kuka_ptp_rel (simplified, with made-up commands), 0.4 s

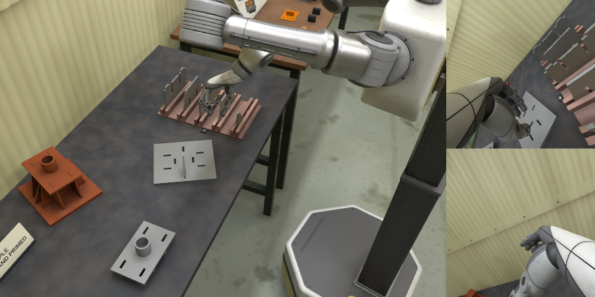R joints 55 30 -3 105 -124 77 -110, 656 -33 503, 13 88 -46, 99 -10 10, 104, tips 9 -10 133, 25 112 135, 7 113 135, -11 113 131. L joints 95 55 -110 122 -125 89 -69, 506 271 148, -11 33 -94, -91 -41 -4, 22, tips 15 -31 134, 26 -70 135, 7 -70 135, -11 -43 71. Torso joints 811. Camera -120 1122 1037, 41 -58 -71, -82 -58 0

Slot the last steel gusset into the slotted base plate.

L: PTP_REL {A1 -0.21, A2 -11.12, A3 3.33, A4 -0.11, A5 -0.08, A6 1.21, A7 -0.13}
